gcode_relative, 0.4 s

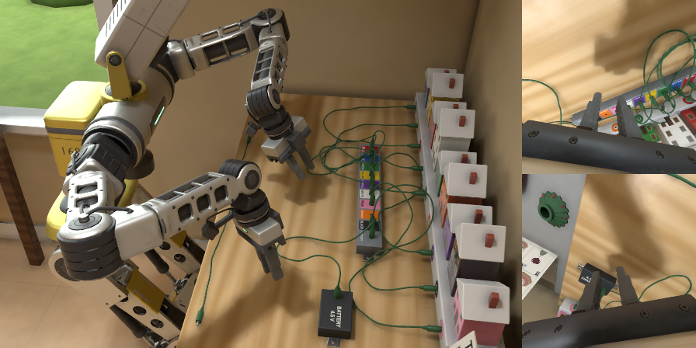R 405 -297 112, 30 -14 -95, -59 75 -29, 25. L 439 36 106, 46 4 -89, 52 80 30, 25. Base. Camera 509 -1078 951, -12 78 -61, 99 14 -2

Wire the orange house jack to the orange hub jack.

T1 G91 G1 X-59.3 Y-17.0 Z-13.2 A-10.9 B16.6 C11.3 S25.0
T2 G91 G1 X-60.3 Y84.5 Z-6.9 A10.8 B15.8 C-9.5 S25.0
